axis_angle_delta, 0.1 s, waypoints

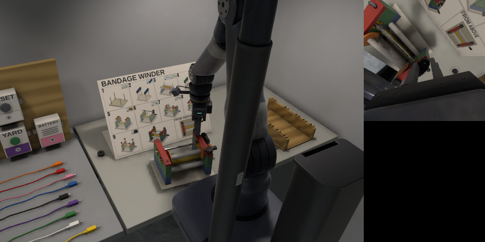R 387 -44 135, 0 0 -100, 88 -48 0, 32. Base. Camera -409 462 851, 71 -39 -59, -46 -89 4

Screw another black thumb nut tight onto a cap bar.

position: 0.0 0.0 0.0; rotation: 0.00 0.00 1.00 27.4
base: 0.0 0.0 0.0
